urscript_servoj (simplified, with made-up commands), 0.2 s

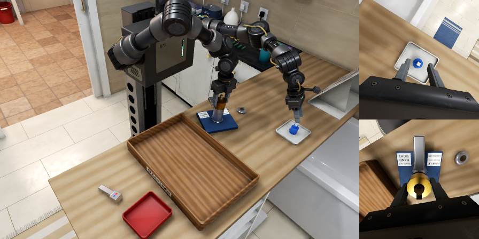R joints 135 -7 -130 100 -37 36 -146, 474 0 982, 0 0 -100, 27 96 0, 55. L joints 105 8 -119 46 -65 9 -35, 777 223 953, 42 11 -90, 23 -97 -1, 44. Torso joints 653. Base. Camera 999 -842 1728, -51 54 -67, 70 71 5
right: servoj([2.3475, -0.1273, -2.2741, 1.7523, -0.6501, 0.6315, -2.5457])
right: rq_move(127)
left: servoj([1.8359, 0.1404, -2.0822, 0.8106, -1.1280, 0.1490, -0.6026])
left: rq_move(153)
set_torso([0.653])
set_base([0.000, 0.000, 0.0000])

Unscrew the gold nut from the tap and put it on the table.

right: servoj([2.3312, -0.1146, -2.2483, 1.7488, -0.6897, 0.6251, -2.3790])
right: rq_move(99)
left: servoj([1.8210, 0.1858, -2.0867, 0.8654, -1.0492, 0.1558, -0.7110])
